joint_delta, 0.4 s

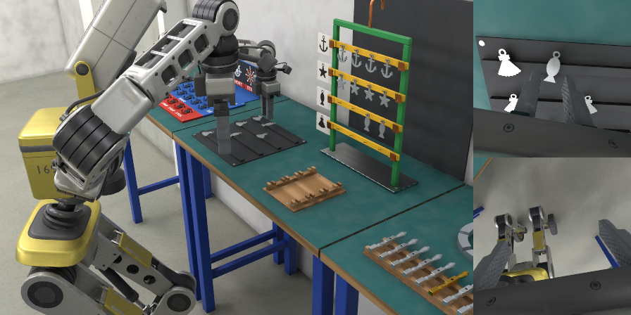R joints 155 52 -115 97 -48 113 -135, 334 -270 1120, 0 0 -100, 0 -100 0, 110. L joints 114 65 -123 74 103 -83 -155, 470 477 833, 0 0 -100, 33 -94 0, 27. Torso joints 271. Base. Camera 346 -1161 1530, 1 89 -46, 100 -4 -5

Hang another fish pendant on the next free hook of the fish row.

L470495502491500527497500 B500500500
